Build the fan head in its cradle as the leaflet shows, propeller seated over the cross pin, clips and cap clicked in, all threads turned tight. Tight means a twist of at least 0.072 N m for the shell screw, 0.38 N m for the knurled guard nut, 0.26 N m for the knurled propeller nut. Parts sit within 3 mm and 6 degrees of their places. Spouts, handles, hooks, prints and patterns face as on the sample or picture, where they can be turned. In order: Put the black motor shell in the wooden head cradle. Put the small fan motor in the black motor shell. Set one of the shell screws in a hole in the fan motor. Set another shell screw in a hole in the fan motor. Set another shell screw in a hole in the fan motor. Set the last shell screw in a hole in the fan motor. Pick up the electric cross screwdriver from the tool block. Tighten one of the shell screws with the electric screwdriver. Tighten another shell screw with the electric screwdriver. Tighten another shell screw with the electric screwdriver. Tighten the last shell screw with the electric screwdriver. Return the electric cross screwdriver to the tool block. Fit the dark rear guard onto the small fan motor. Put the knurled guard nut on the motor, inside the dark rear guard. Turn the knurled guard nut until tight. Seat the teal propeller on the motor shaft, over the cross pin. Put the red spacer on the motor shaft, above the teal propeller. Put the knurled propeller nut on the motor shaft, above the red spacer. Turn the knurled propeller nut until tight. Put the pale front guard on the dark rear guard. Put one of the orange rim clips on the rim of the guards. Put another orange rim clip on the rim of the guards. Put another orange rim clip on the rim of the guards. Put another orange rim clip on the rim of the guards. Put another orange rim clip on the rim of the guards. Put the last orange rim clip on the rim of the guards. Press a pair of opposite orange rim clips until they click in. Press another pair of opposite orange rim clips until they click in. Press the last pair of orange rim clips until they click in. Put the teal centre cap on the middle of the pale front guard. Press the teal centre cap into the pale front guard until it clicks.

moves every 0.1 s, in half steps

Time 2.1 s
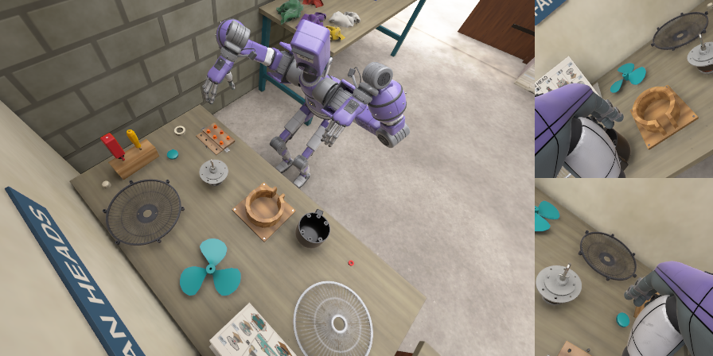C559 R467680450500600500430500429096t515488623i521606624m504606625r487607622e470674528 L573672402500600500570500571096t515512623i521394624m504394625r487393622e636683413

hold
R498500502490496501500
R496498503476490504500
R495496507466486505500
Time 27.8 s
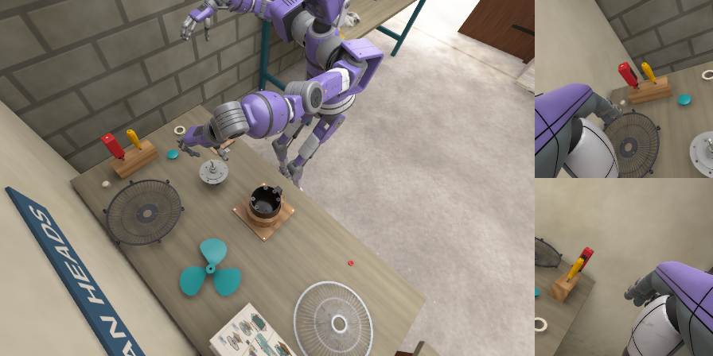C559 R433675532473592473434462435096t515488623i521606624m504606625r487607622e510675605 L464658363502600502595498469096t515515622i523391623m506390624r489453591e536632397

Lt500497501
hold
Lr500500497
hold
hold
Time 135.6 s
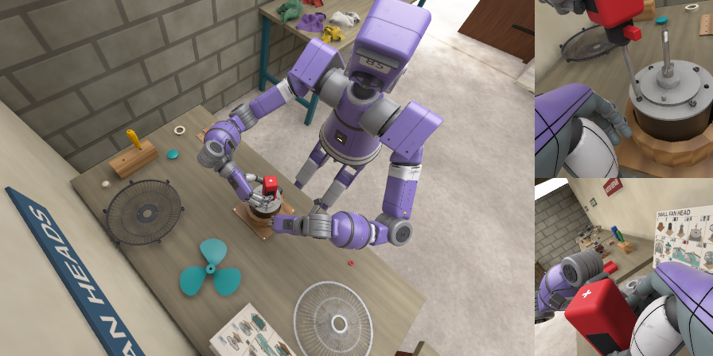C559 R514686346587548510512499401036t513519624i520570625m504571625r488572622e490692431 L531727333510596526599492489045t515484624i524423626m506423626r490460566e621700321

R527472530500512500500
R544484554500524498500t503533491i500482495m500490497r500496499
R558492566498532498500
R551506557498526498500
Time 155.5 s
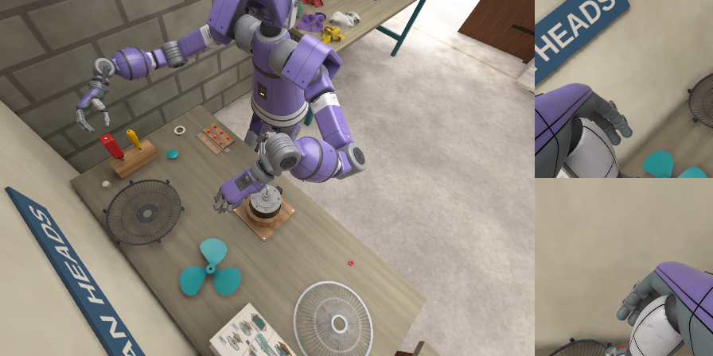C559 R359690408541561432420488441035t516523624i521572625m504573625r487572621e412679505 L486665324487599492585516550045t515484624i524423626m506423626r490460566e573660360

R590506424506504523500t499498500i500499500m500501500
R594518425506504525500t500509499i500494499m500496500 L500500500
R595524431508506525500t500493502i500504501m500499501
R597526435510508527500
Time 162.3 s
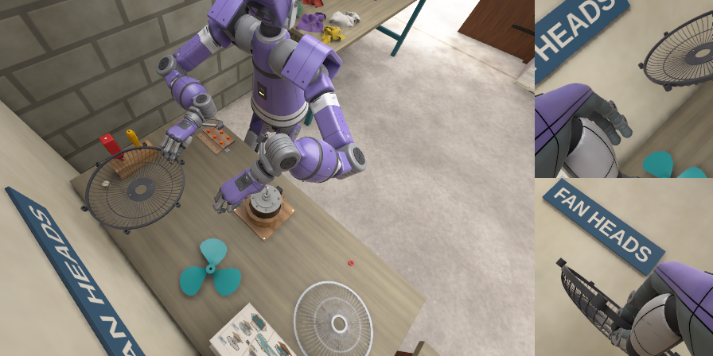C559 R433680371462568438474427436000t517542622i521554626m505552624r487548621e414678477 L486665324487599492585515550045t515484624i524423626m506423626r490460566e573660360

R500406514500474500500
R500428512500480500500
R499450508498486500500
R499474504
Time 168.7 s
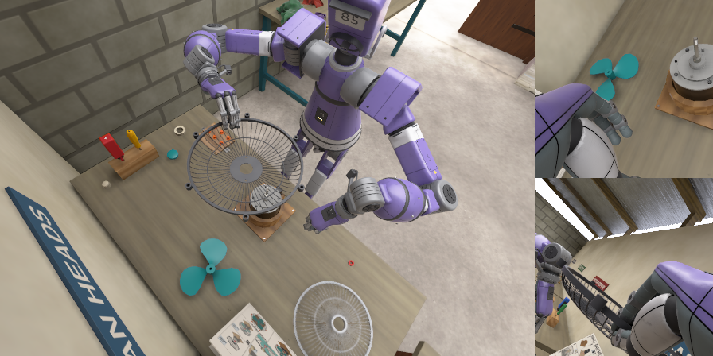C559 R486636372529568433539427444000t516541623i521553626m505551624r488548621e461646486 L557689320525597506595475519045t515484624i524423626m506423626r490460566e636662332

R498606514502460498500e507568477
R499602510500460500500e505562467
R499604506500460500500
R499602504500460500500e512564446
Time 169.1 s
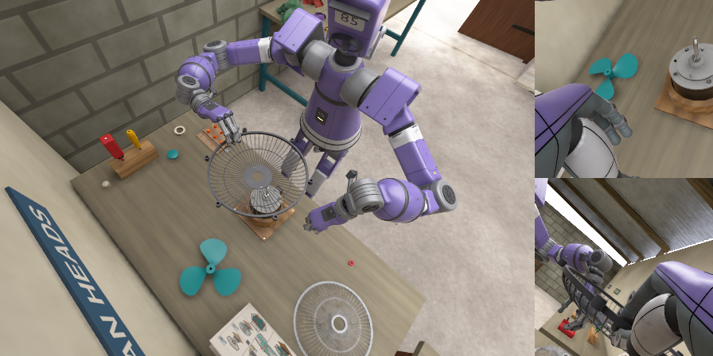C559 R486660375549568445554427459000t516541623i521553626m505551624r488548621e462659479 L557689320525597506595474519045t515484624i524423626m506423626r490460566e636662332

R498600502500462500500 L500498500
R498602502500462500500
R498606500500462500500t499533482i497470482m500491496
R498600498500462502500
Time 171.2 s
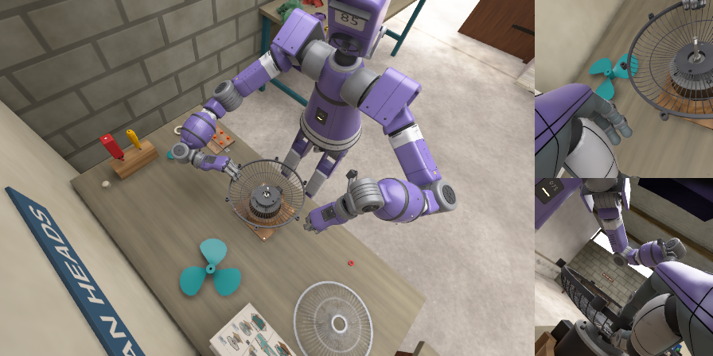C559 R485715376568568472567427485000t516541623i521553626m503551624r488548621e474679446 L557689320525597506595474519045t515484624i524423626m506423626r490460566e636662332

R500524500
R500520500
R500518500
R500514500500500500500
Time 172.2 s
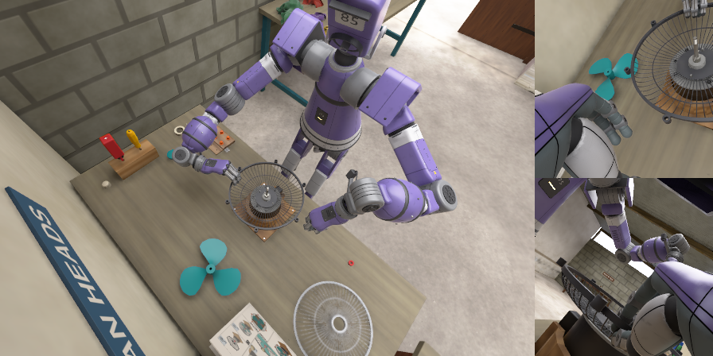C559 R485720376568568472567427485000t516541623i520553626m503551624r488548621e476680442 L557689320525597506595474519045t515484624i524423626m506423626r490460566e636662332

Rt500499500i501501500m500501500r500501500
Rt501499500i503501500m500501500r500501500
Rt500498499i501501499m500502499r500502499
Rt500498499i501502499m500503499r500503500
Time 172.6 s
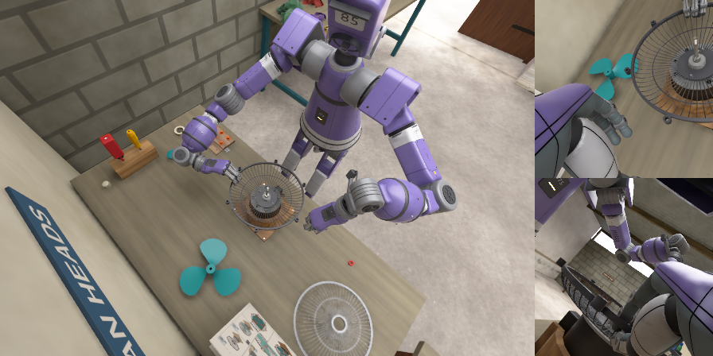C559 R485720376568568472567427485001t516539623i521556626m503553625r488550621e476680442 L557689320525597506595474519045t515484624i524423626m506423626r490460566e636662332

Rt499490500i501509499m500511500r501512500
Rt499484501i500516499m500515501r500516500
Ri500514500m500514501
Rt500492501i499508501r499511500
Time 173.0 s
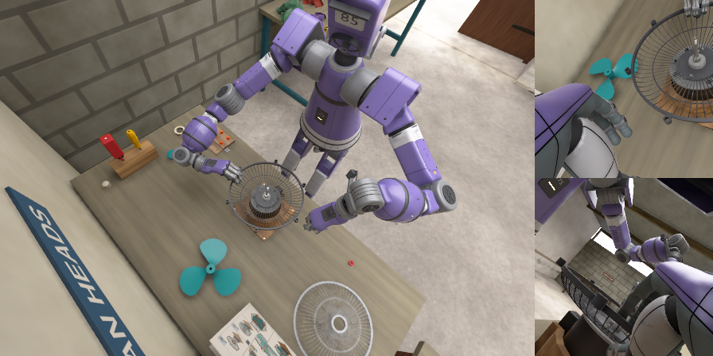C559 R485720376568568472567427485024t515527623i521567625m503565625r488563621e476680442 L557689320525597506595474519045t515484624i524423626m506423626r490460566e636662332

Ri500502501r500507501
Rm501502500
R496490503
R489474506
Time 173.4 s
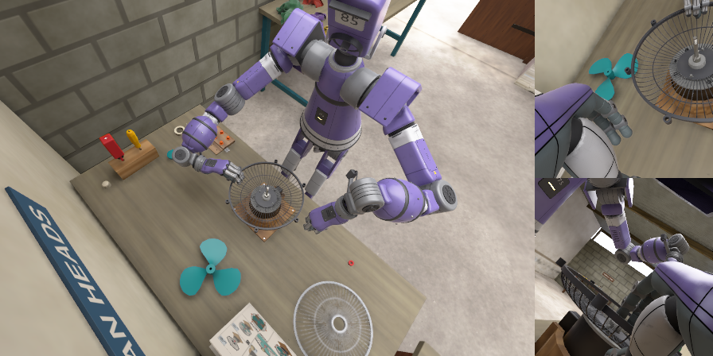C559 R485720376568568472567427485034t515522624i521572626m504571625r488572622e475680443 L557689320525597506595474519045t515484624i524423626m506423626r490460566e636662332

R483464507
R483464507
R486474504
hold
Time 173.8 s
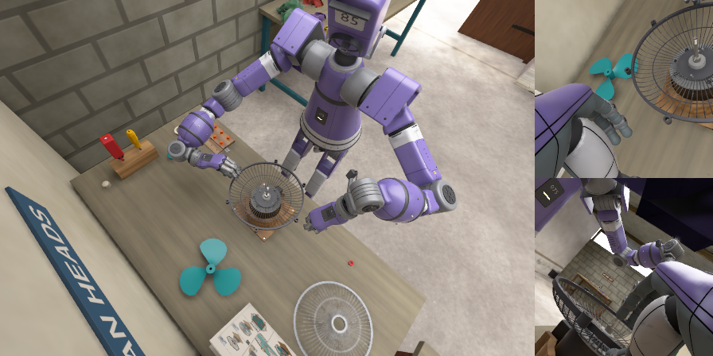C559 R482713377568568472567427485035t515522624i521572626m504572625r488572622e473678445 L557689320525597506595475519045t515484624i524423626m506423626r490460566e636662332

hold
hold
Rt500499500i500501500
Rt500492502i500510502m500505502r500495498
Rt500480502i501521502m500517503r501478485
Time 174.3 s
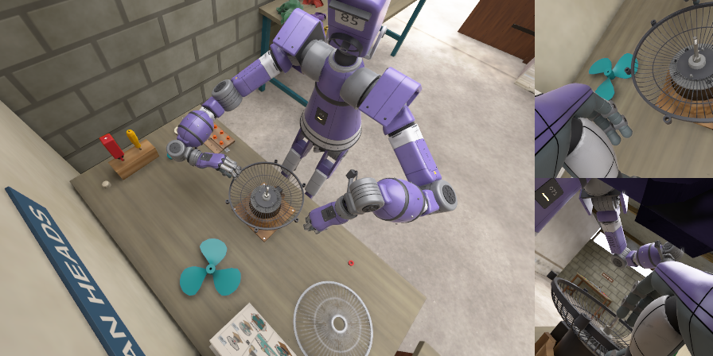C559 R482713377568568472567427485044t515518625i521578627m504574626r488568620e473678445 L557689320525597506595474519045t515484624i524423626m506423626r490460566e636662332

Rt500471500i502529499m501528501r502468463
Rt500474497i502521497m502528498r502476454
Ri501513497r501491462
hold
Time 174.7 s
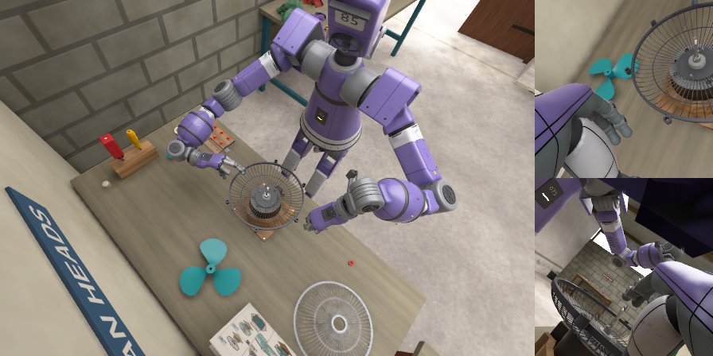C559 R482713377568568472567427485096t515489623i523604625m506605625r490540570e473678445 L557689320525597506595474519045t515484624i524423626m506423626r490460566e636662332

Rr500501493
Rm500501500r500500498
R488500512503506504500t500505501i500492501m500494500r500500499e489492524
R464500530505518509500t500511501i500486501m500488500
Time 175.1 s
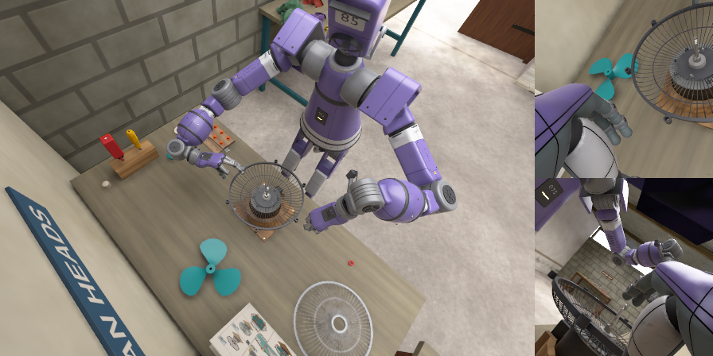C559 R480713378566569471567428482096t515491624i523600625m506602625r490540567e472677446 L557689320525597506595475519045t515484624i524423626m506423626r490460566e636662332

R443506549506528513500t500512501i500486501m500488500
R432524559508532515500t500505501i501500500m500499500
R426536562511534517500t500514501i500495501m500494500r500500498
R424542560513536516500t500502500i500498500m500497500r500500499
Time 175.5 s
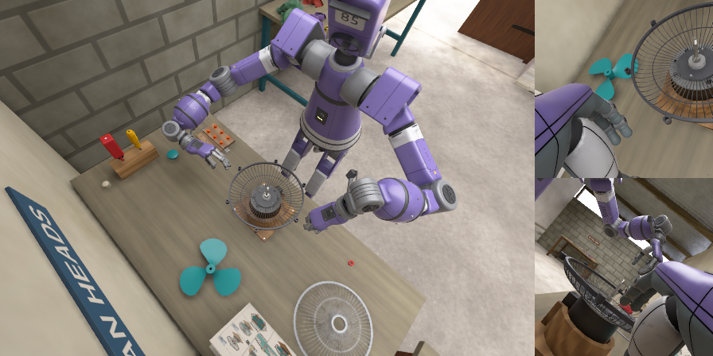C559 R465718390551578463568438463073t515505625i524592626m506593625r490540565e469676463 L557689320525597506595475519045t515484624i524423626m506423626r490460566e636662332

R426544560512536514500t500501499m500495500e494488566
R426548562514536514500t500498499i500502499m500498500r500500501
R426548562516536514500t501519499i500492500m500489499r500501499
R430548559516534514500t500501500i500499500m500499500r500500501
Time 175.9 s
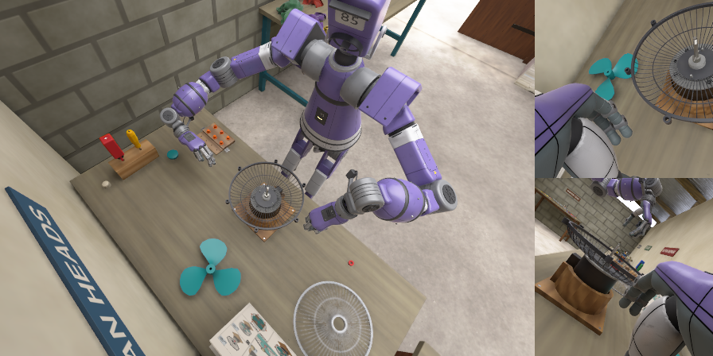C559 R452727400535585461563447443067t515507625i523589625m506588625r490540565e468674475 L557689320525597506595475519045t515484624i524423626m506423626r490460566e636662332

R428544559516536514500
R431544563518536511500
R431542567518536510500
R433538569518534510500e501488532
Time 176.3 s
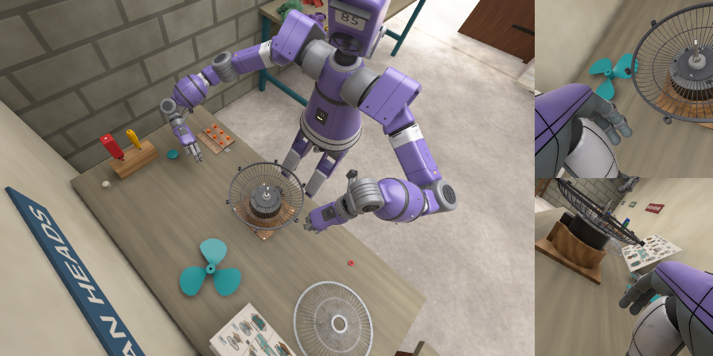C559 R435737415517592465547462421070t515504624i523589626m506590625r490540566e469673482 L557689320525597506595475519045t515484624i524423626m506423626r490460566e636662332

R434536575520536509500e501484532
R438530574519536507500e503486532
R441524580519536505500
R444522587521536505500
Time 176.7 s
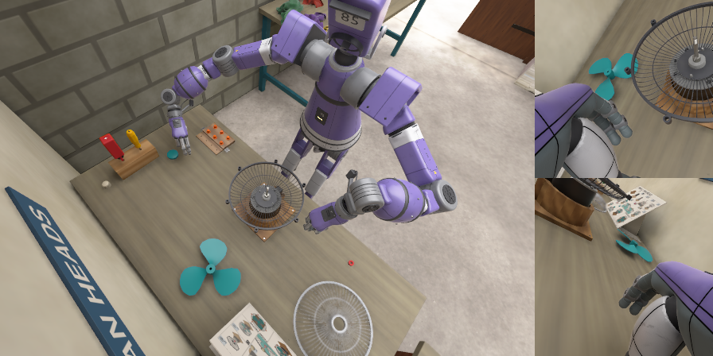C559 R422743431505597476527475407070t515504624i523589626m506590625r490540566e469671489 L557689320525597506595474519045t515484624i524423626m506423626r490460566e636662332

R449512589521534503500
R456506596521536503500
R460502595520536501500
R464502596520536499500
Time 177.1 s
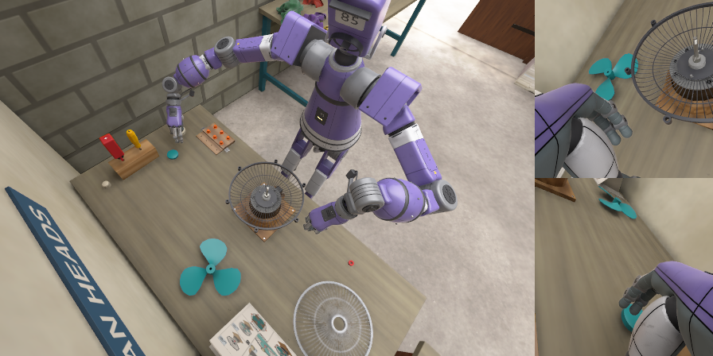C559 R413744451500599490502490401070t515504624i523589626m506590625r490540566e471667497 L557689320525597506595475519045t515484624i524423626m506423626r490460566e636662332

R465508590520534497500
R471514575516528498500
R479514552512520498500
R492508526
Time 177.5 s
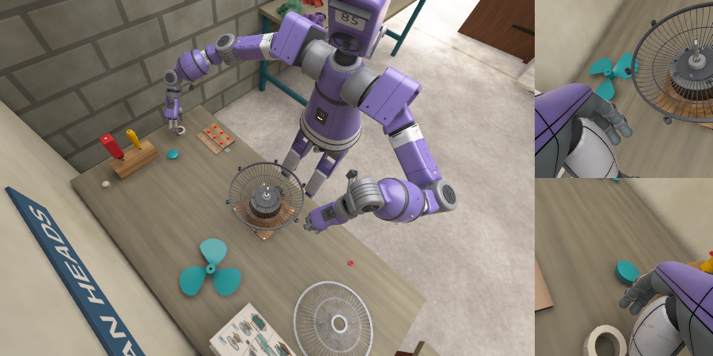C559 R407747465501600499484500401070t515504624i523589626m506590625r490540566e471665500 L557689320525597506595474519045t515484624i524423626m506423626r490460566e636662332

R499502504
hold
hold
R498522498
R496542499
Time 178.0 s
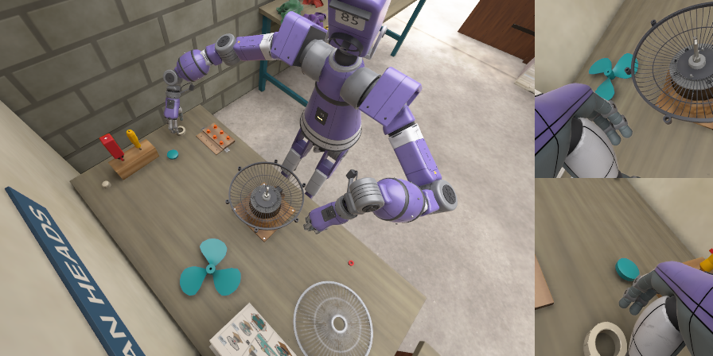C559 R407748466500600500484500401070t515504624i523589626m506590625r490540566e471666499 L557689320525597506595475519045t515484624i524423626m506423626r490460566e636662332

R497546496
R498534498
R500518500
R500508500
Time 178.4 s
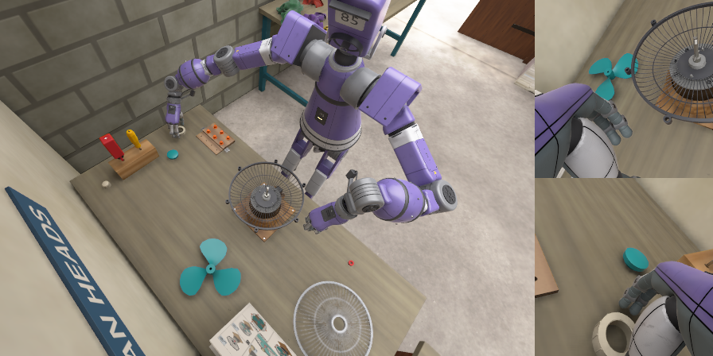C559 R407755465501600500484500401070t515504624i523589626m506590625r490540566e471672490 L557689320525597506595474519045t515484624i524423626m506423626r490460566e636662332

hold
Rt500502500i500498500m500497500
Rt500505500i500496500m500495500
Ri500496500m500495500
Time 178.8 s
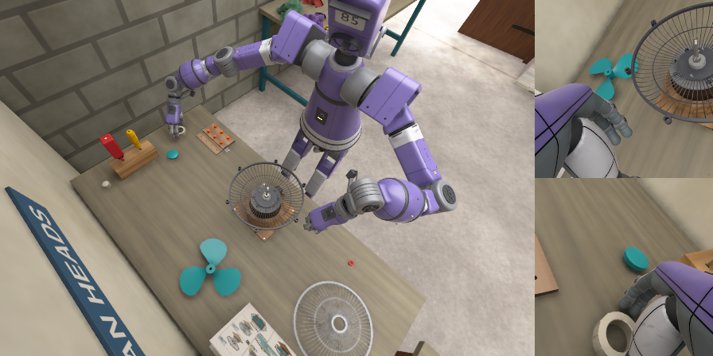C559 R407756465500600500484500401066t515506624i523587626m506587625r490540566e470672489 L557689320525597506595474519045t515484624i524423626m506423626r490460566e636662332

Rt500504500i500496500m500495500
Rt500504500i500496500m500495500
Rt500504500i500496500m500495500
Rt500504500i500495500m500495500
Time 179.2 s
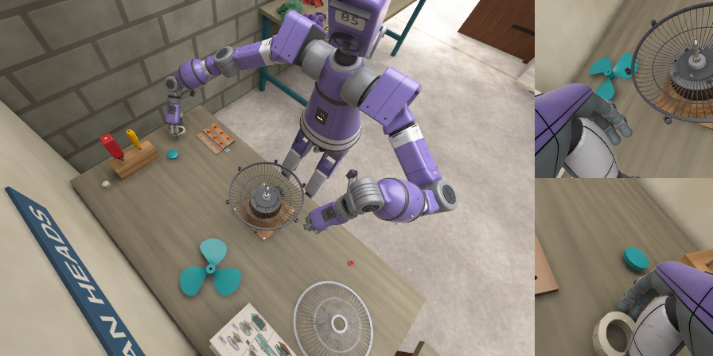C559 R407756465500600500484500401057t515511624i523583626m506582625r490540566e470672490 L557689320525597506595474519045t515484624i524423626m506423626r490460566e636662332

Rt500504500i500495500m500495500
Rt500504500i500495500m500495500
Rt500499500i500495500m501500500
Ri500498500m500501500
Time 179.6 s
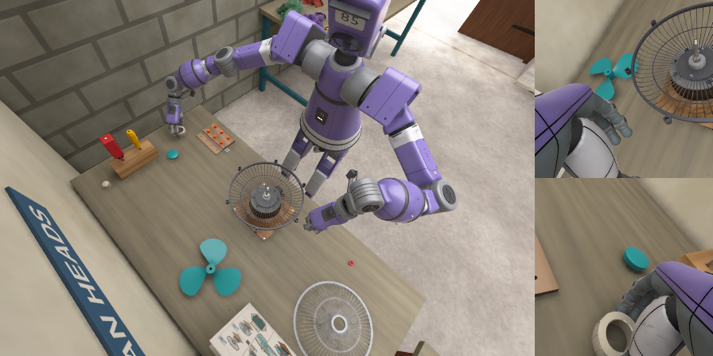C559 R407756465500600500484500401050t515512625i524577626m506577625r490540566e470672490 L557689320525597506595474519045t515484624i524423626m506423626r490460566e636662332

Rt501509499i500497499m500496499r500500499
Rt501521497i499493499m500491498r500500497
Rt502527495i499489498m500488497
R500498500i499488498r500500497
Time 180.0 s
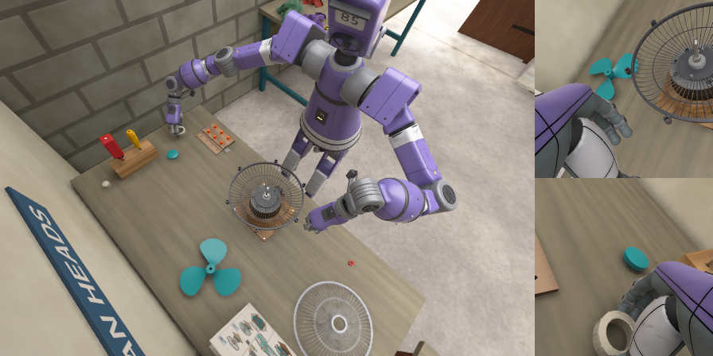C559 R407756465500600500484500401046t515516624i524577625m506577625r490540564e470672490 L557689320525597506595474519045t515484624i524423626m506423626r490460566e636662332

R500486500t502525495i499486498m499486497r500500497
R500472500e500470540
R500468500r500500497e500466540
R502474500e500474530
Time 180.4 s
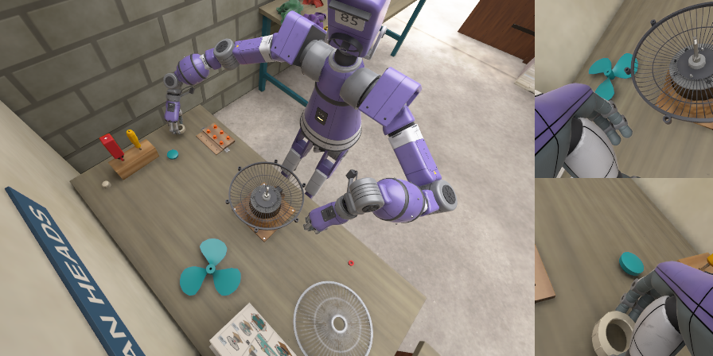C559 R407751465500600500484500401046t515515624i524576626m506575626r490540560e470668495 L557689320525597506595474519045t515484624i524423626m506423626r490460566e636662332

R500484498m500488496r500501497e502488514
Re501496504
R500498500
Rt501526495r500501498
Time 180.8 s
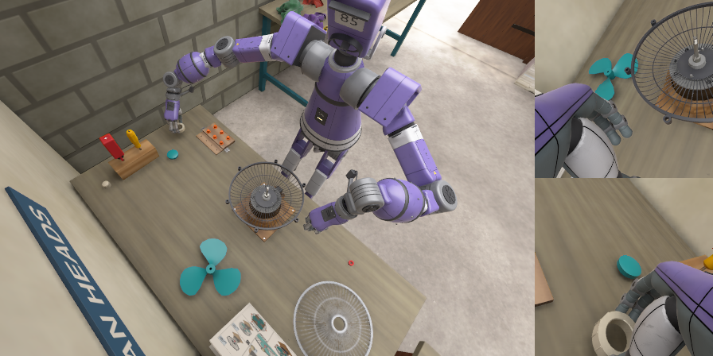C559 R407749465500600500484500401046t515515624i524576626m506575625r490541558e470666497 L557689320525597506595474519045t515484624i524423626m506423626r490460566e636662332

hold
R501498496500498500500
R510480472500488500500r500501499
R518458445500476500500
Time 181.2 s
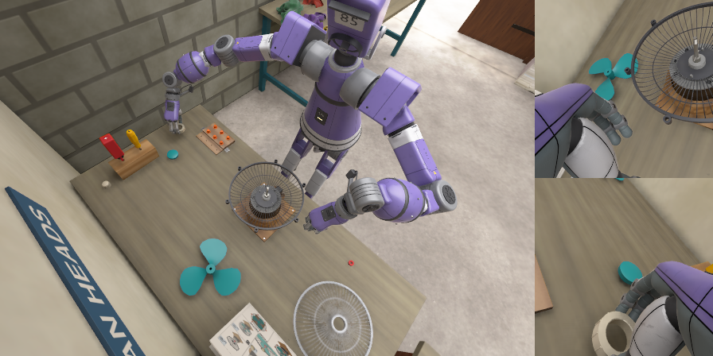C559 R408748463500600500487500401046t515515624i524576626m506575625r490542556e470665498 L557689320525597506595474519045t515484624i524423626m506423626r490460566e636662332

R525442421500466500500
R529438409500460500500
R530438404500460500500
R532440404500460500500
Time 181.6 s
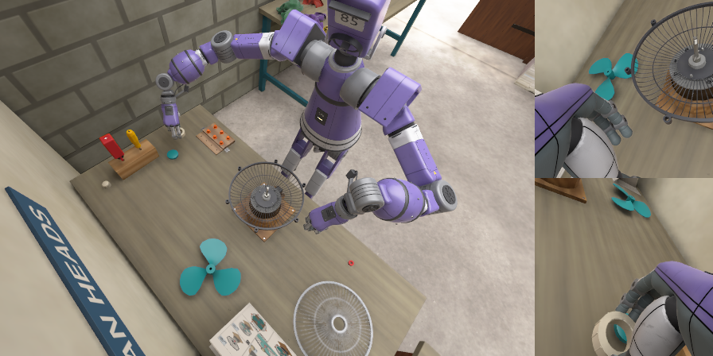C559 R414734443500600500517500401046t515515624i524576626m506575625r490543556e468661497 L557689320525597506595474519045t515484624i524423626m506423626r490460566e636662332

R538440405500460500500
R547442406500458498500
R557448409500458498500e487488466
R564452414500460500500
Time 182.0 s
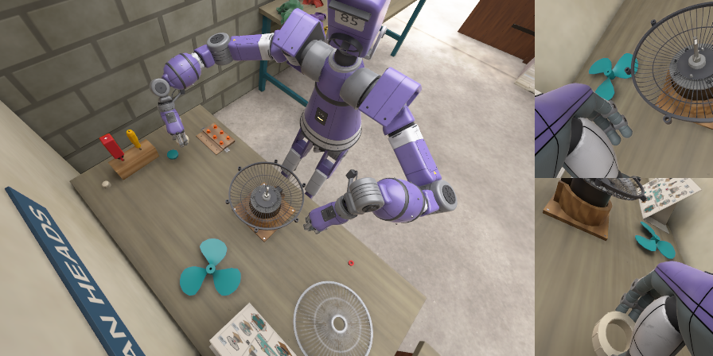C559 R424723424500600500545500411046t515515624i524576626m506575625r490543556e465659490 L557689320525597506595474519045t515484624i524423626m506423626r490460566e636662332

R570454417500460500500
R579460417500458498500
R584462423500460498500
R586464425498460498500
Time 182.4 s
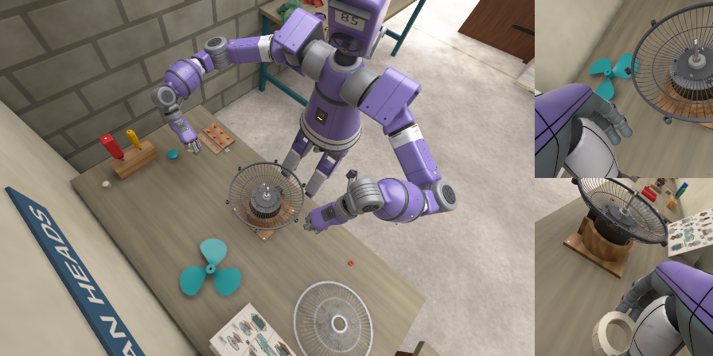C559 R440715408500600500568501427046t515515624i524576626m506575625r490543556e463658483 L557689320525597506595474519045t515484624i524423626m506423626r490460566e636662332

R588468428498460500500e491498455
R593470430500458500500
R595472433500458500500
R595474435500460498500
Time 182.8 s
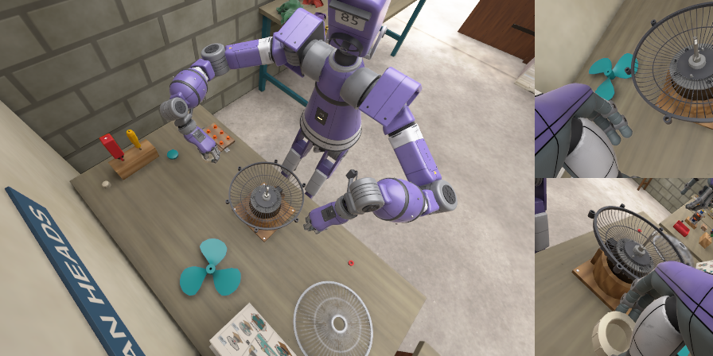C559 R459709394499600500587501450046t515515624i524576626m506575625r490543556e461659473 L557689320525597506595474519045t515484624i524423626m506423626r490460566e636662332

R598476437500460498500
R598476437500460498500
R600478439500460498500e506500418
R602478436500458500500e511496411
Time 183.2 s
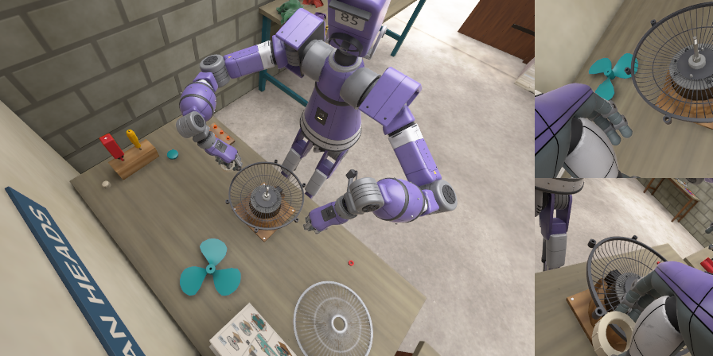C559 R479704381500600500597500477046t515515624i524576626m506575625r490543556e462660457 L557689320525597506595474519045t515484624i524423626m506423626r490460566e636662332

R600478439500460500500e519496408
R602478438500460500500e528496403
R600480439500460498500e536494400
R602484438500460498500e543494396
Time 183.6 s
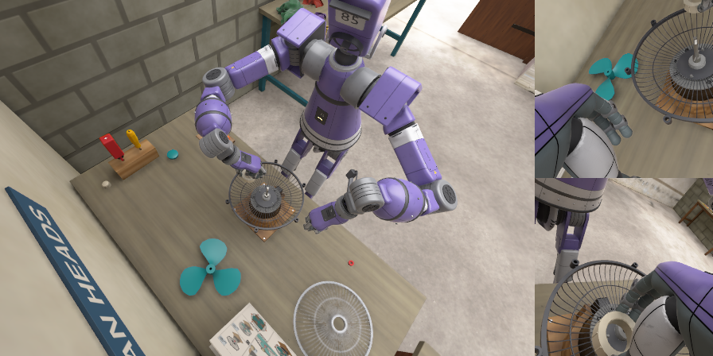C559 R500700368500600500600499506046t515515624i524576626m506575625r490543556e467659437 L557689320525597506595474519045t515484624i524423626m506423626r490460566e636662332

R596492441500470500500
R591504444498482500500
R557536465
R524568486
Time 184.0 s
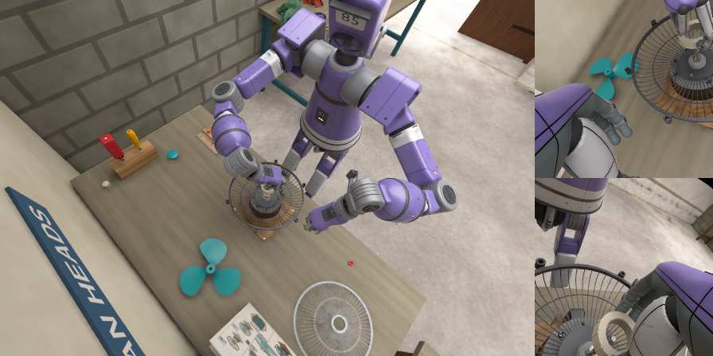C559 R515702359500600500598500517046t515515624i524576626m506575625r490543556e476660422 L557689320525597506595474519045t515484624i524423626m506423626r490460566e636662332

R500572500500500500500
R496554503
R498532500
hold
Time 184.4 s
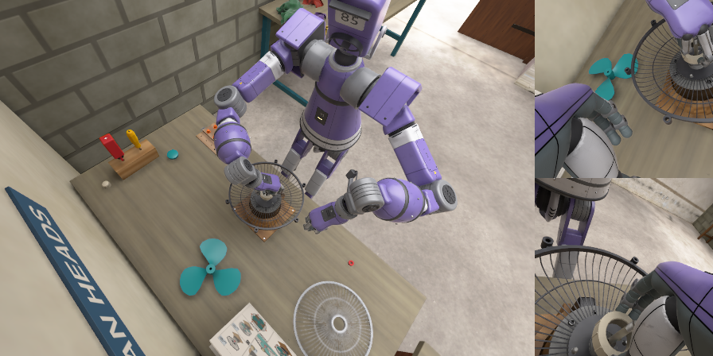C559 R515713359500600500598500518046t515515624i524576626m506575625r490543556e478665422 L557689320525597506595474519045t515484624i524423626m506423626r490460566e636662332

hold
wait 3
R500512502
R500522502
R500528502
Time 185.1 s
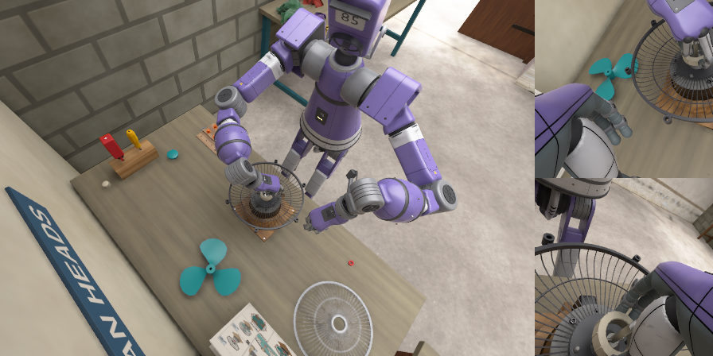C559 R515716360500600500598500517046t515515624i524576626m506575625r490543556e479667423 L557689320525597506595474519045t515484624i524423626m506423626r490460566e636662332

R500526500e502504500
R500522500
R500514498
R500508500
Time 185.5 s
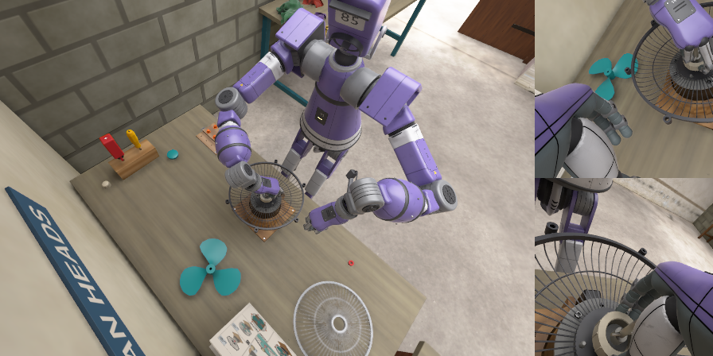C559 R515720359500600500598500517046t515515624i524576626m506575625r490543556e479668423 L557689320525597506595474519045t515484624i524423626m506423626r490460566e636662332

hold
hold
R498500500500542500500
R498502500500586500500
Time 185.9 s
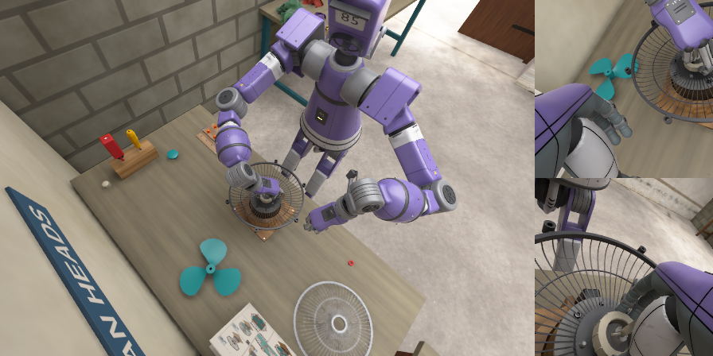C559 R515720359500600500599500515046t515515624i524576626m506575625r490543556e478668425 L557689320525597506595475519045t515484624i524423626m506423626r490460566e636662332

R498502502500606500500
R498500502500608500500
R498502500500606500500
R498502500500606500500
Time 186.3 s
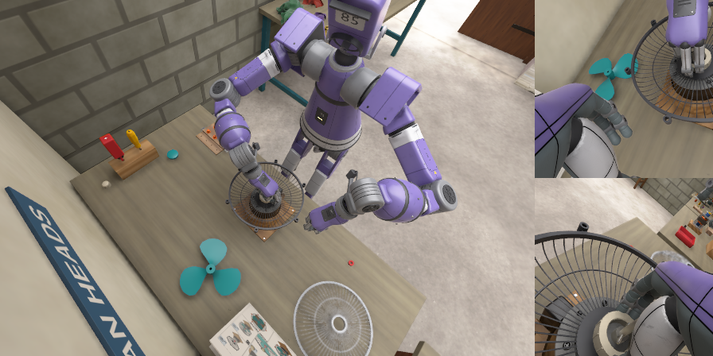C559 R515720359500600501578501438046t513516624i524576626m506576625r490543556e471673441 L557689320525597506595475519045t515484624i524423626m506423626r490460566e636662332

R498502502498602500500
R498502502498604500500
R498502502500606500500
R500500502500610500500
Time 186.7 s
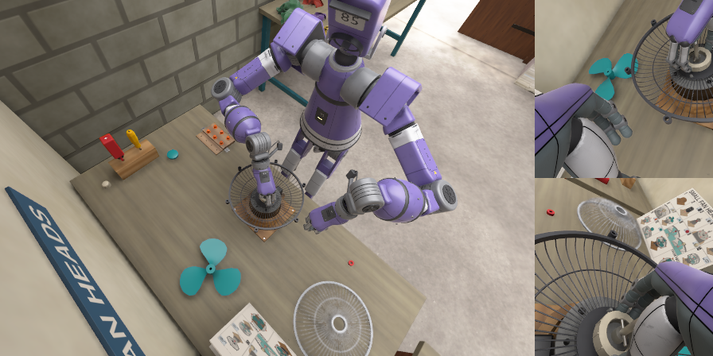C559 R515720359500600500518500402046t513516624i524576626m506576625r490543556e473679448 L557689320525597506595474519045t515484624i524423626m506423626r490460566e636662332

R500500502500610500500
R500500502500612500500t504524495i498486497m501486497e562552454
R500500502500612500500
R500500502500608502500
